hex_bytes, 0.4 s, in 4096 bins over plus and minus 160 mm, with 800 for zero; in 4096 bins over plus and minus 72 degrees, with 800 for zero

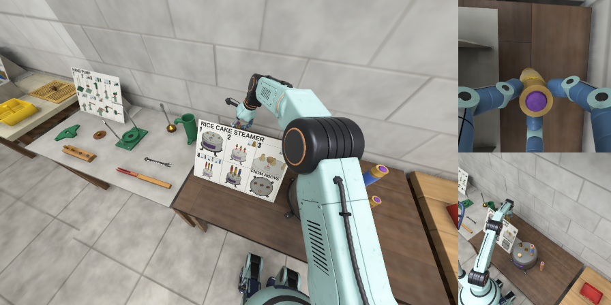R 46 537 566, -27 94 21, 74 6 67, 28, tips 0 -22 146, 19 12 146, -19 11 146. Base. Camera 723, 0 81 59, 100 0 0

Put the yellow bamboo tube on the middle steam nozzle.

5A3A493997BC7E88CCE7F800800800800800800800800800800800800
